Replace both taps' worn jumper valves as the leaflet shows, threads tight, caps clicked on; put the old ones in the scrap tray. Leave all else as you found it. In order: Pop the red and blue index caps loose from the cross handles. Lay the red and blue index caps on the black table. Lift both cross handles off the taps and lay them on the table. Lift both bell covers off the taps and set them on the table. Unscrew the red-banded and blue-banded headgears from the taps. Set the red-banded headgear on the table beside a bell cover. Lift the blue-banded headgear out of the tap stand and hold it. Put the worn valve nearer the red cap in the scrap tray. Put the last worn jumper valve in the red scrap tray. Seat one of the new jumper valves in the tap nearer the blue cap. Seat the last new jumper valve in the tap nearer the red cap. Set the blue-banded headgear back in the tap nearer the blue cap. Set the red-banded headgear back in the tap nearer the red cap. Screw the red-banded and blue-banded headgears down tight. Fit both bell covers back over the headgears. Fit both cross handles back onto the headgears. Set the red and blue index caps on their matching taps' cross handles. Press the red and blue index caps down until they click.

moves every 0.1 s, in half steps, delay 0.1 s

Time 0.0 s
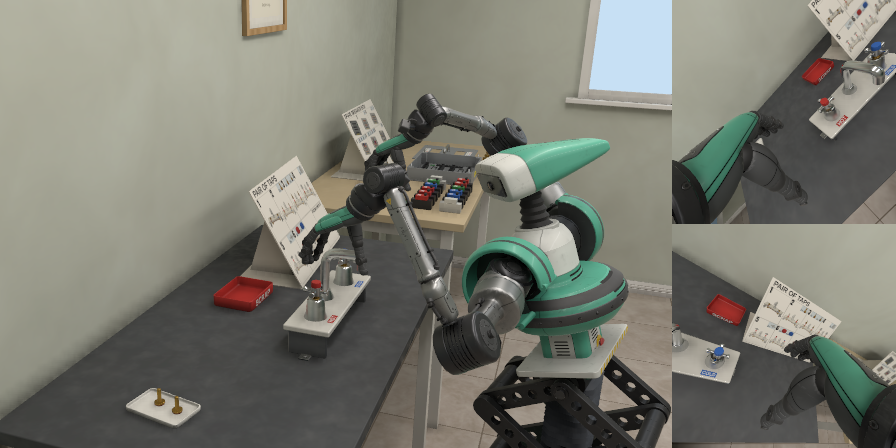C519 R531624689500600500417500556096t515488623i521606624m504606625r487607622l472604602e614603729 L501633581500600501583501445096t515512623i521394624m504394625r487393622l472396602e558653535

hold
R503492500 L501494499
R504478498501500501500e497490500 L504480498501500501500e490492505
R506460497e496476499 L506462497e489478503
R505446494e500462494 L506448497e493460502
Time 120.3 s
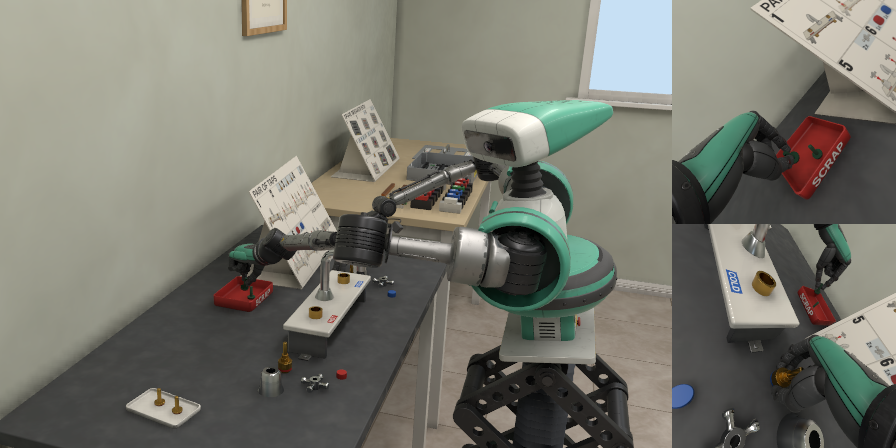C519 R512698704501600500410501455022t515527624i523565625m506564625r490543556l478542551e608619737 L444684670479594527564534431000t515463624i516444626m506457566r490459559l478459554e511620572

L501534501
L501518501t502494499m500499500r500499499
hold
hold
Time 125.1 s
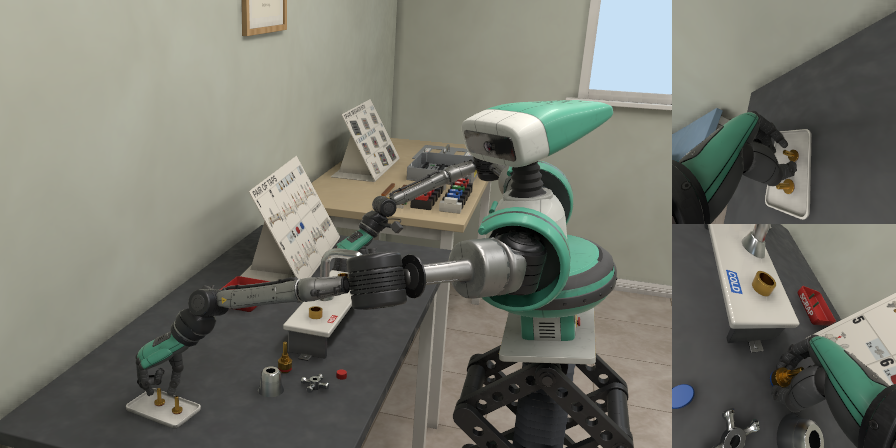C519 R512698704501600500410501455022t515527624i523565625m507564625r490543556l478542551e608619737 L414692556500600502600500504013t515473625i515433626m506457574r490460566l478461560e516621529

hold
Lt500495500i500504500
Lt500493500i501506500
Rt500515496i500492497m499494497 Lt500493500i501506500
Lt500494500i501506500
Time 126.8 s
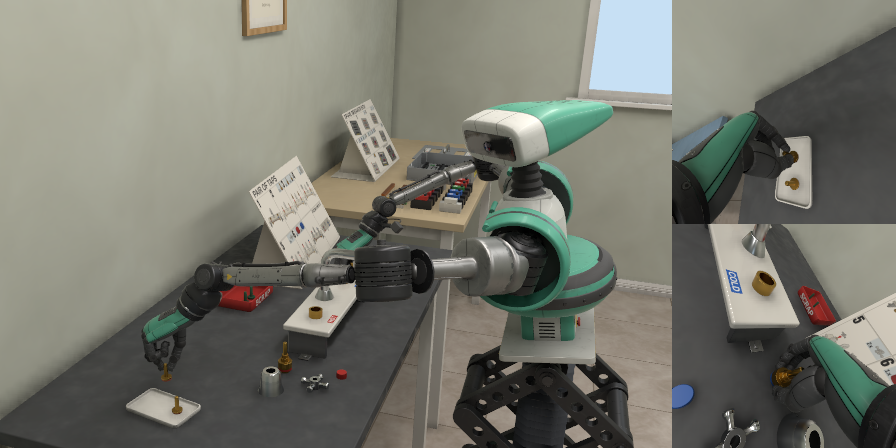C519 R512698704501600500410501455022t514527624i525564625m506564625r490543556l478542551e608619737 L419679562499600502600501499000t515462624i516443625m506457569r490460561l479461555e519615525

Rt502515496i498493498m500494498 L564450578500514497500e512474487
L565458582501514499500e512474492
L565462582501514499500e506476500
L567468584500514497500e504478504
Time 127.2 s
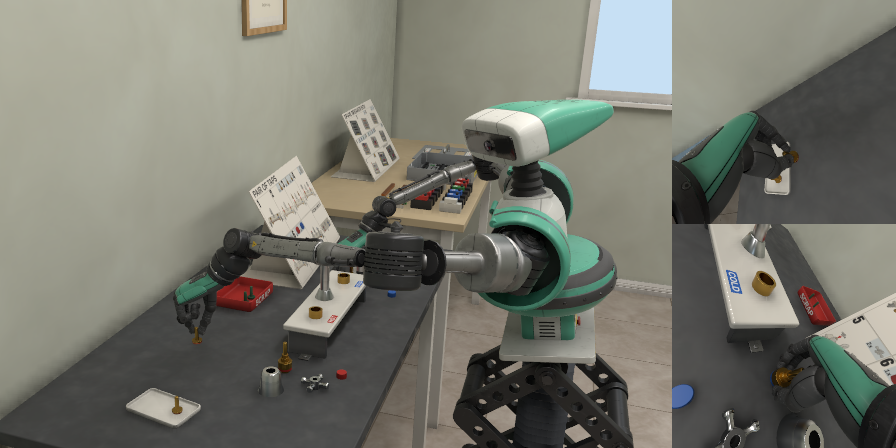C519 R512698704501600500410501455022t514527624i524565625m506565625r490543556l478542551e608618737 L432668578499600502599501488000t515462624i516443625m506456567r490459560l479460554e523608522

L567466587500514500500t502494498r499499499
L568472585499514499500
L567472584500512497500
L568474585501512499500e494474527
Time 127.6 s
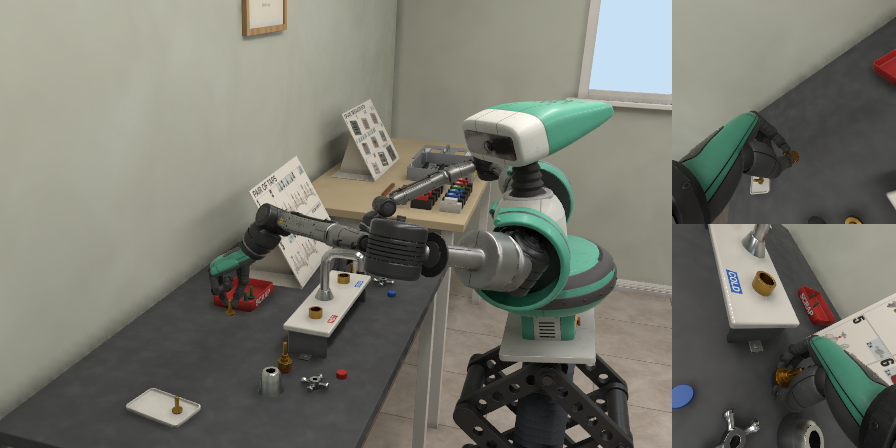C519 R512698704501600500410501455022t514528624i524565625m506565625r490543556l478542551e608619737 L446661596500600501598501478000t515462624i516443625m506456567r490459559l478459554e523604523

L568476585501512499500e494472530
L568476585500512500500e491476536
L568478585500514500500e492474541
L568478585501514499500
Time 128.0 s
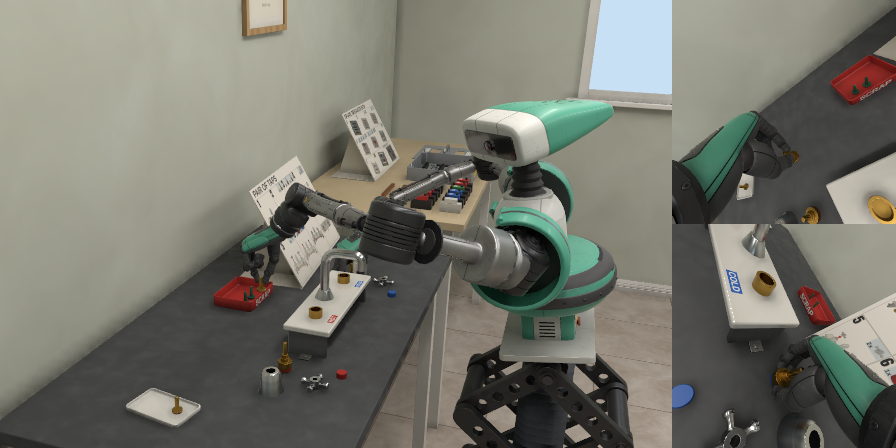C519 R512698704501600500410501455022t514528624i524565625m506565625r490543556l478542551e608619737 L461656615500600502595501469000t515462624i516443625m506456567r490458559l478459554e521598530

L567478587501512499500
L567482587499512499500
L570484586499514499500e494476560
L570486586501514499500e498474564
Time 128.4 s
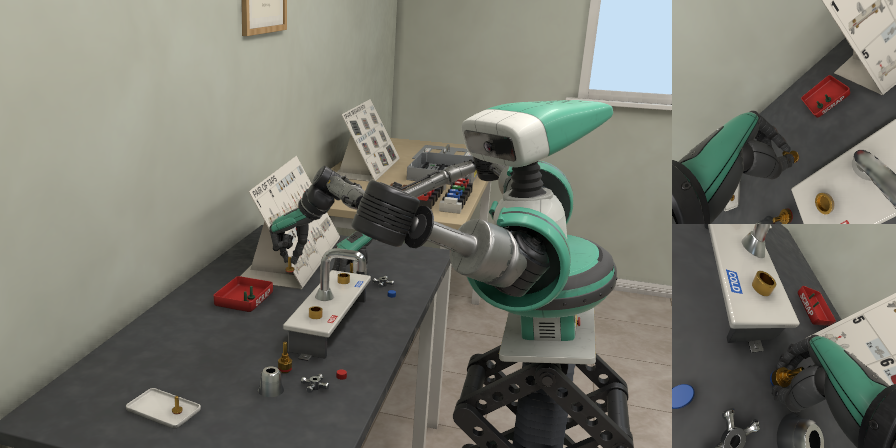C519 R512698704501600500410501455022t514528624i524565625m506565625r490543556l478542551e608619737 L474652631500600501592500461000t515462624i516443625m506456567r490458559l478459554e519594541

L570488586503514500500
L568494585500514500500
L568500585500514500500
L568512585500516500500e503494573
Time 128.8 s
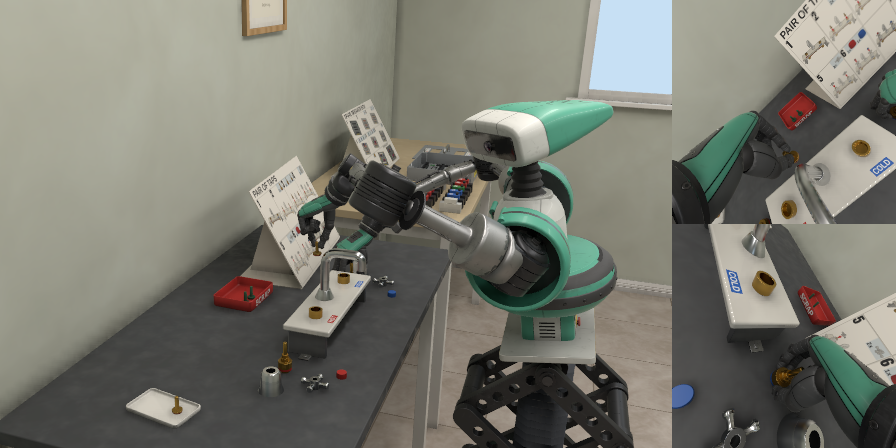C519 R512698704501600500410501455022t514528624i524565625m506565625r490543556l478542551e608619737 L491649653501600501587500451000t515462624i516443625m506456567r490458559l478459554e519589555

L564522581500518500500e504500572
L546538559503514500500e501510555
L530548536503510500500
L512532514500506500500
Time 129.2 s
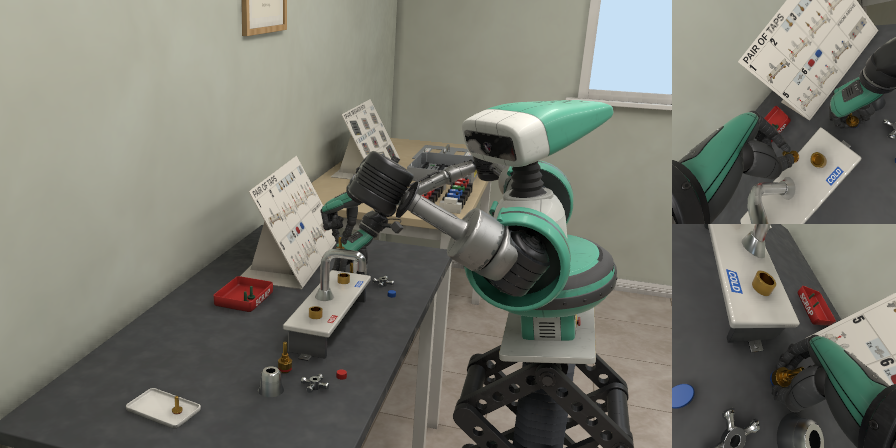C519 R512698704501600500410501455022t515528624i524565625m506565625r490543556l478542551e608619737 L504653668501600500581499442000t515462624i516443625m506456567r490458559l478459554e519590570

L503512503
hold
L501500499503500500500
hold
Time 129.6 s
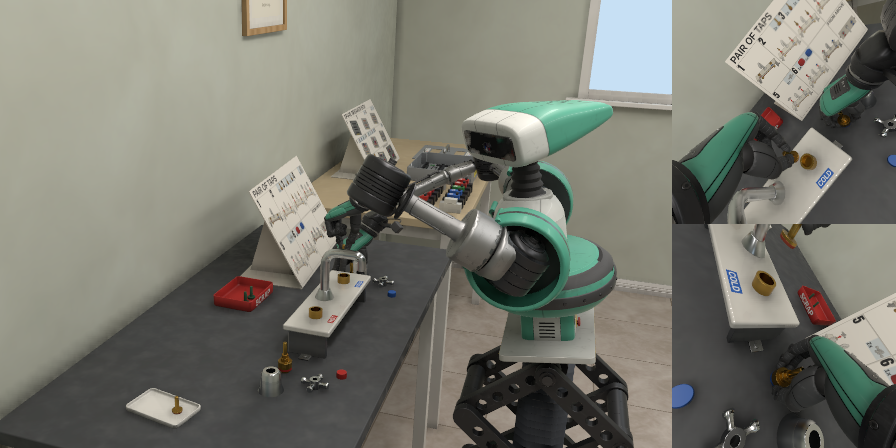C519 R512698704501600500410501455022t515528624i524565625m506565625r490543556l478542551e608619737 L506659671501600500579499439000t515462624i516443625m506456567r490458559l478459554e519592572

hold
hold
L501520501
L502540504
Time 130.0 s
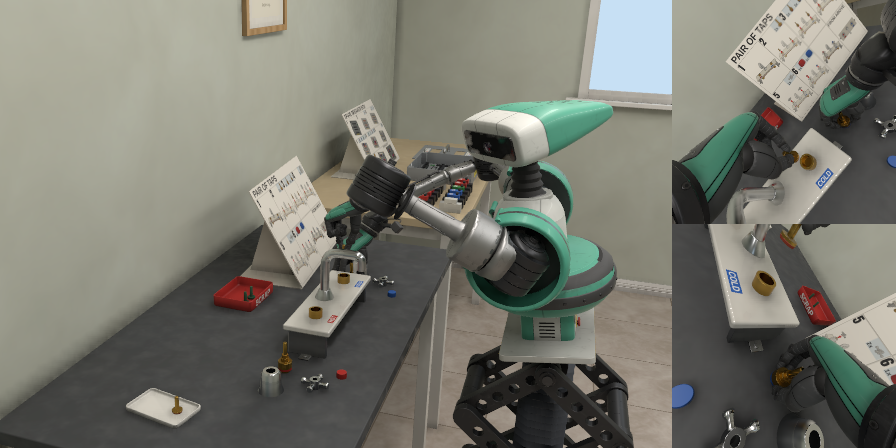C519 R512698704501600500410501455022t515528624i524565625m506565625r490543556l478542551e608619737 L506659671501600502579500439000t515462624i516443625m506456567r490458559l478459554e518592572

L502546504
L500540500
L501532499
L501524499
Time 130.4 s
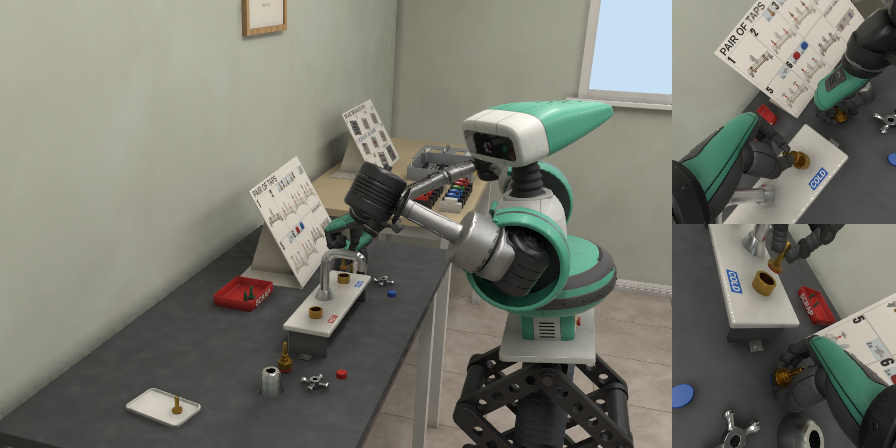C519 R512698704501600500410501455022t515528624i524565625m506565625r490543556l478542551e608619737 L506667672501600501579500439000t515462624i516443625m506456567r490458559l478459554e517596574

L500518500
L500514500e502500507
L500512500
L500512500
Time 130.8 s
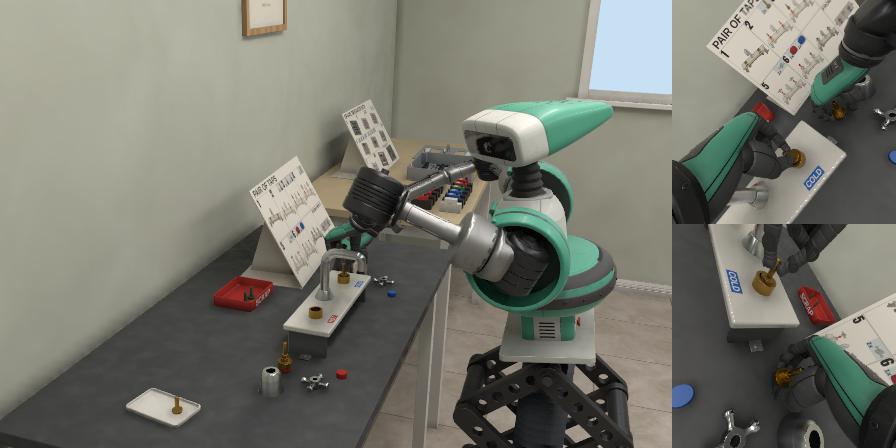C519 R512698704501600500410501455022t515528624i524565625m506565625r490543556l478542551e608619737 L506672672501600502579500439000t515462624i516443625m506456567r490458559l478459554e517597575

L500512500
L500512500
L501508499
hold
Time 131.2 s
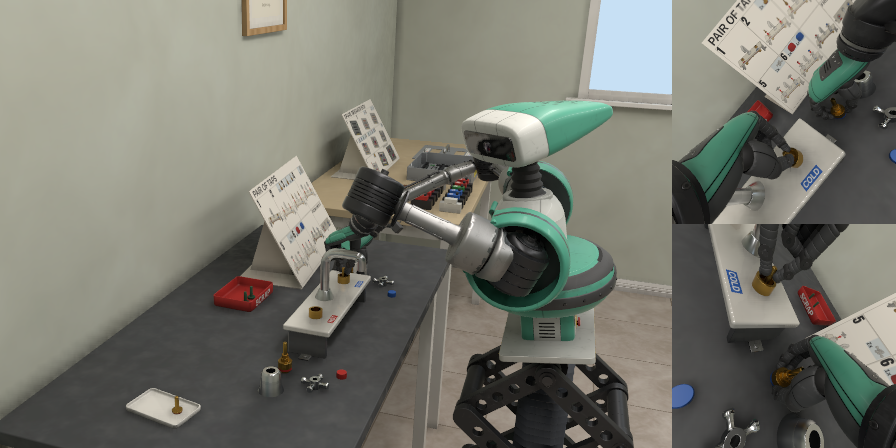C519 R512698704501600500410501455022t515528624i524565625m506565625r490543556l478542551e608619737 L506675672501600502579500439000t515462624i516444625m506456567r490458559l478459554e516598575

Rt503515496i498491498
hold
Lt500495499i500505499
L500498500t500498500i500502500
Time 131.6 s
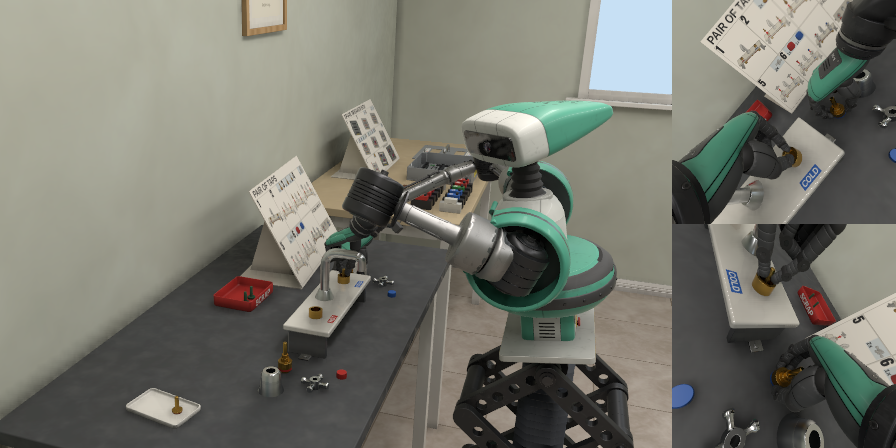C519 R512698704501600500410501455022t515528624i523565625m506564625r490543556l478542551e608619737 L506675672501600502579500439000t516462624i516444625m506456567r490458559l478459554e516598575

Lt500501500i500499500
L500498500t500501500
L500496500t500502499i500498499
Lt501502500i500497500
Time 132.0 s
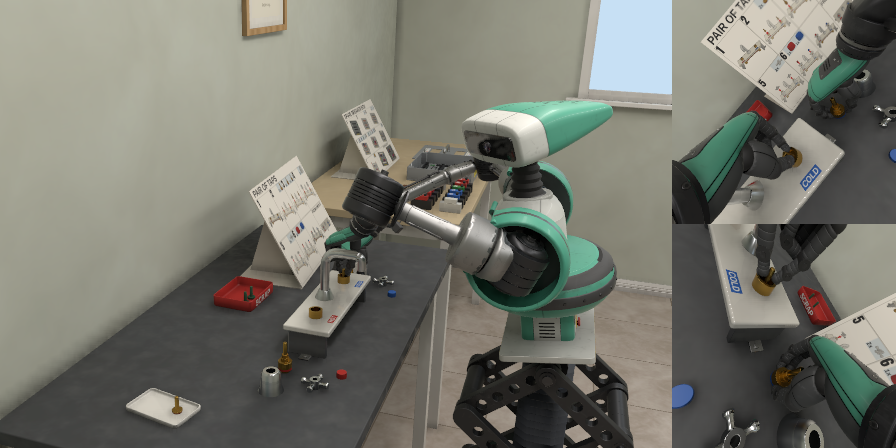C519 R512698704501600500410501455022t516527624i523565625m506564625r490543556l478542551e608619737 L506675672501600502579500439000t515463625i516442626m506456567r490458559l478459554e516598575

L500492500t500506500i499494500m500500501r500500501l500500501
Rt501515496m501495499 L500474500t500509500i499492500m500500502r500500502l500501502
L499452499i499494500m500499503l500501504
L498438496m500500502r500500502l501501504e509472487
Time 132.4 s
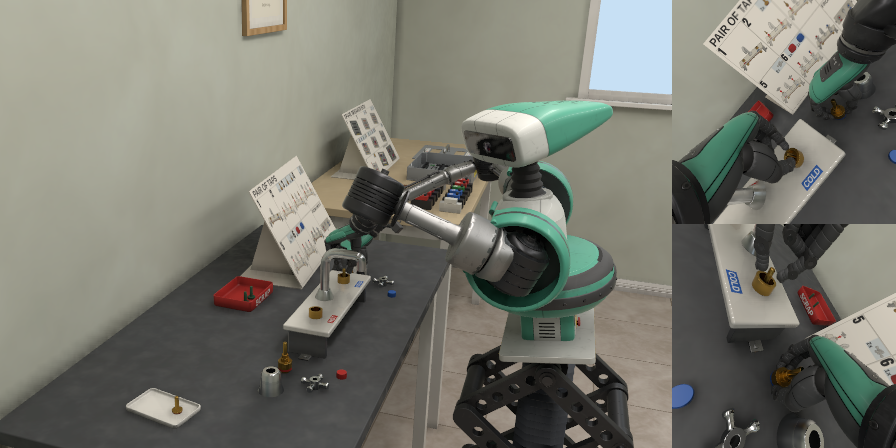C519 R512698704501600500410501455022t516527624i523565625m506564625r490543556l478542551e608619737 L506672672501600502579500439008t515469624i515437625m506456568r490459560l478460555e517597575

L494430492m500500502r500500502e511468480
L482422475m500500502r500500502e508470461
L468420452m500500502r500500502l500500501
L456432432m500500502r500500502
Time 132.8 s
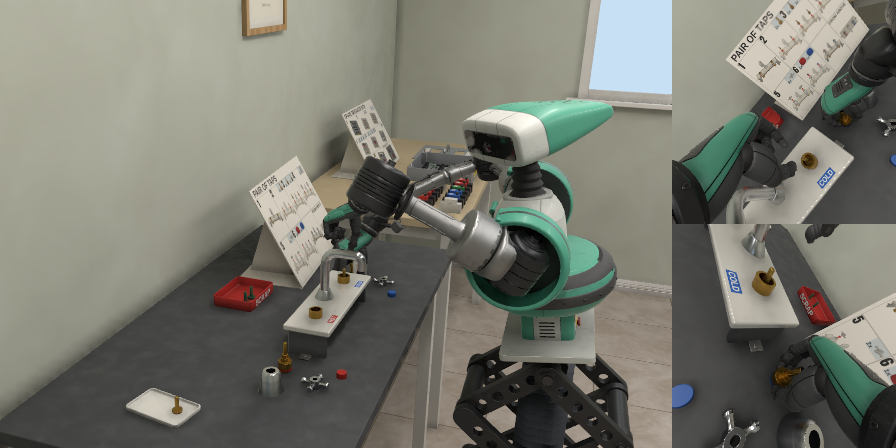C519 R512698704501600500410501455022t516528624i523565625m507565625r490543556l478542551e608619737 L505660670501600502579500439013t515473624i515434625m506455570r490459562l479461558e518591569

L445452419
L440472412m500500502e504502416
L440482409r500501501
L440492409m500501501
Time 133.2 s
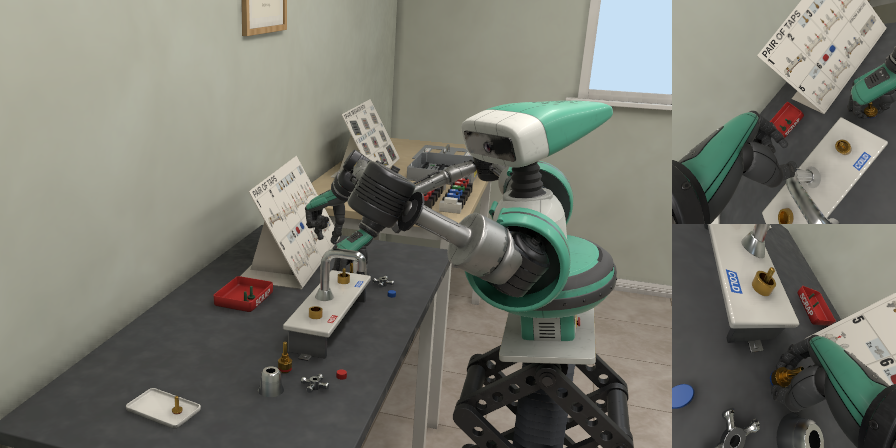C519 R512698704501600500410501455022t515528624i523565625m507565625r490543556l478542551e608619737 L493646652501600502579501439014t515473624i515433625m506456573r490459565l478461559e519590551

L438502408m500501501r500501501
Rt500515496i499491497m500494498 L438506408e514526426
L438508408e517524434
L438510408e516528441
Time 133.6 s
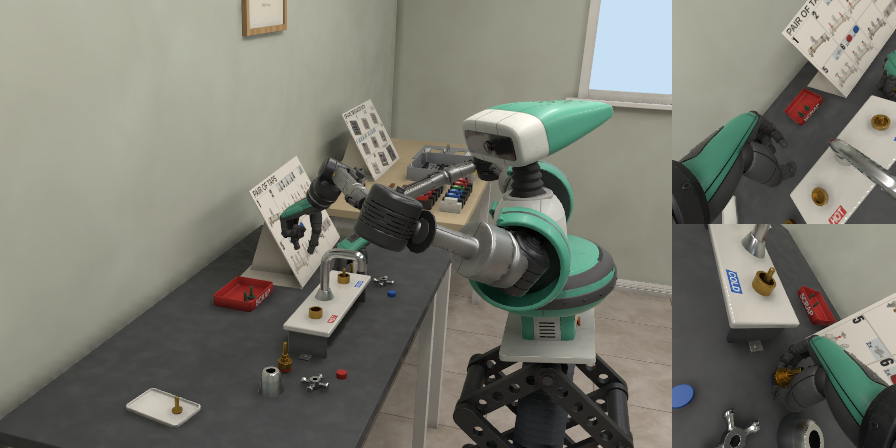C519 R512698704501600500410501455022t515528624i523565625m507565625r490543556l478542551e608619737 L480646632501600502579501439013t515473624i515433625m506457574r490460566l478461559e521595534

L438512408e518528446
L440516409
L440520409
L439520410
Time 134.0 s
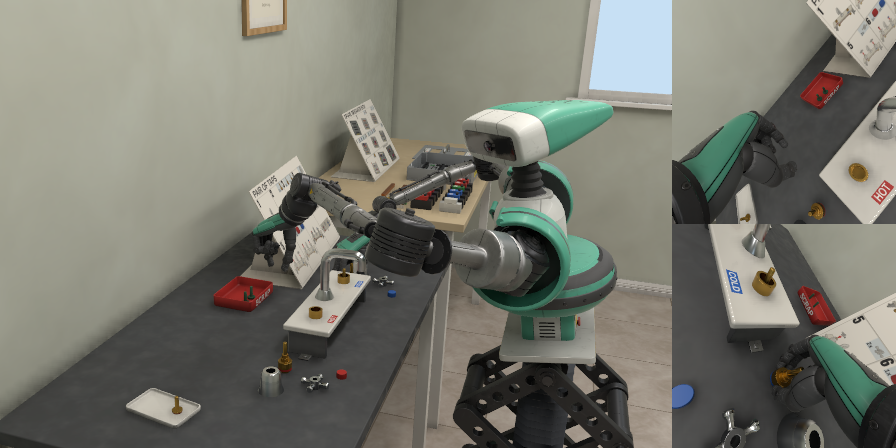C519 R512698704501600500410501455022t515527624i524565625m507565625r490543556l478542551e608619737 L468648615501600502579501439013t515473624i515433625m506457574r490460566l478461559e525602521

L439520410
L440524412e515518475
L441526410
L441526410
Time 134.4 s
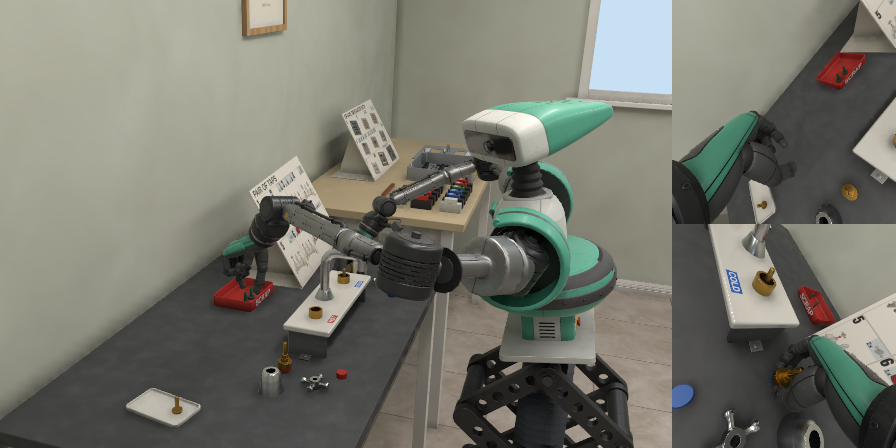C519 R512698704501600500410501455022t515527624i524565625m507565625r490543556l478542551e608619737 L453654593501600502579501439013t515473624i515433625m506457574r490460566l478461559e528608514

L440530412
L441534413
L443538414499500501500
L444544416e490516507
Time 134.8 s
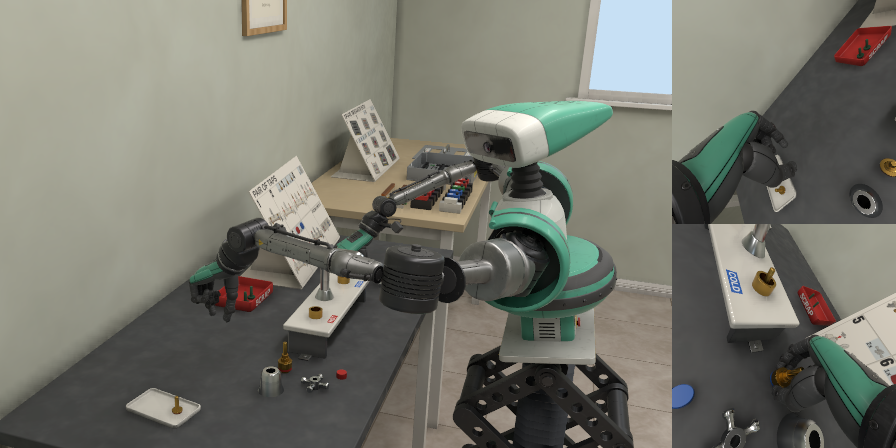C519 R512698704501600500410501455022t515527624i524565625m507565625r490543556l478542551e608619737 L440660573501600502579500439013t515473624i515433625m506457574r490460566l478461559e529613512

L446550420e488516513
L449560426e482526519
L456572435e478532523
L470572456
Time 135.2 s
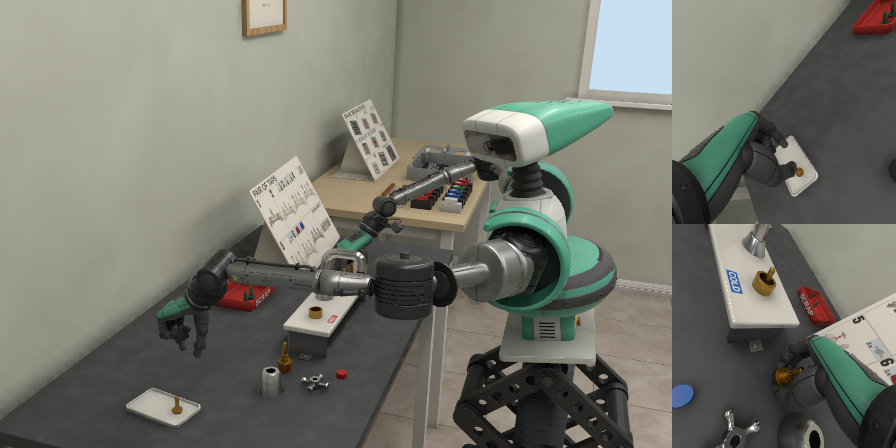C519 R512698704501600500410501455022t515527624i524565625m507565625r490543556l478542551e608619737 L428672556501600502579500439013t515473624i515433625m506457574r490460566l478461559e525618515

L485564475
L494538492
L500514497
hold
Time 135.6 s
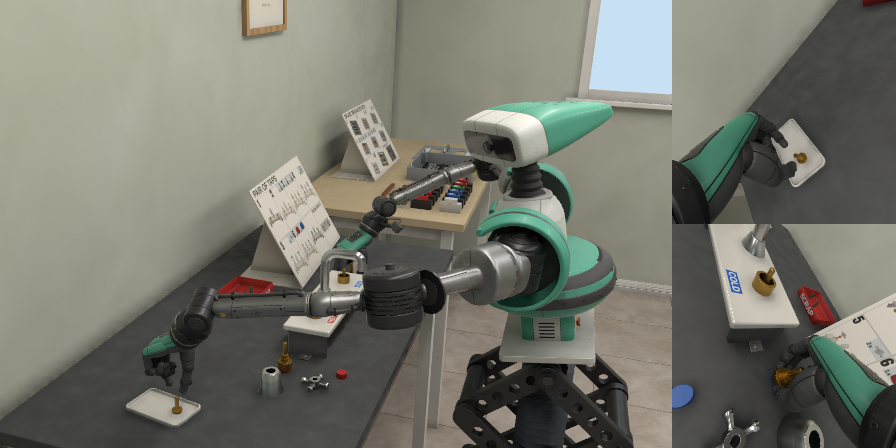C519 R512698704501600500410501455022t515527624i524565625m507565625r490543556l478542551e608619737 L424685549501600501579500439013t515473624i515433625m506457574r490460566l478461559e523624518

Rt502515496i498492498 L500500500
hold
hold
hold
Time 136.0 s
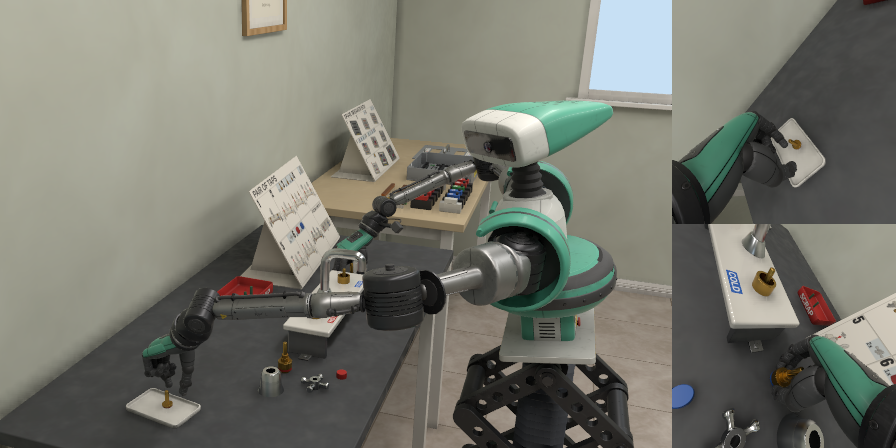C519 R512698704501600500410501455022t515527624i523565625m507565625r490543556l478542551e608619737 L424685549500600501579501439013t515473624i515433625m506457574r490460566l478461559e523624518

L495498506500468500500
L488500513500438500500
L485498516500428500500e497462509
L485498516500426500500e489468520
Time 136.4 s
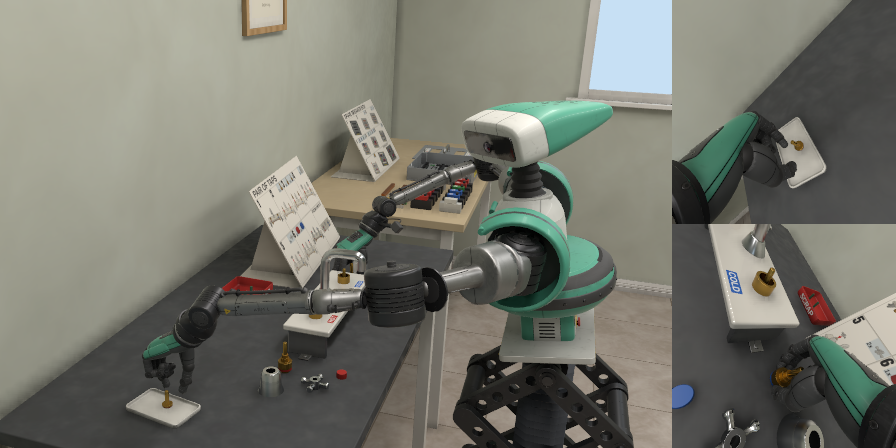C519 R512698704501600500410501455022t515527624i523565625m507565625r490543556l478542551e608619737 L423685550500600502591500459013t515473624i515433625m506457574r490460566l478461559e523621517

L482498516499424501500e481488529
L484502515499428501500e479510532
L489500512499450501500e487512523
L495498506499478501500
